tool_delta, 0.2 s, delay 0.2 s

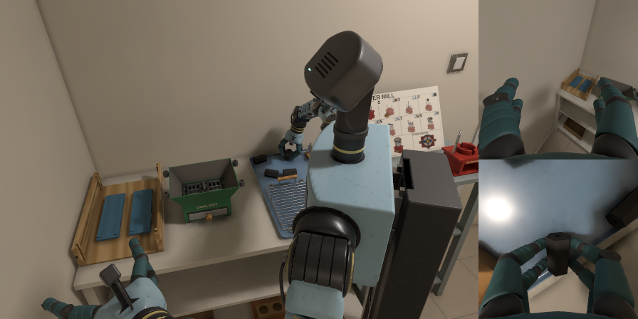R 183 866 1369, -25 97 8, -92 -26 31, 29, tips 19 -22 131, 19 23 131, -19 23 131, -19 -23 131. L -226 406 318, -69 21 69, 69 -6 72, 112, tips 19 66 131, 19 -66 131, -19 -66 131, -19 66 131. Base. Camera 897, -3 54 84, 100 6 0

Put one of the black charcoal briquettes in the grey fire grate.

R512517469499498483485t500505499i500493498m500491498r500508498 L500500500
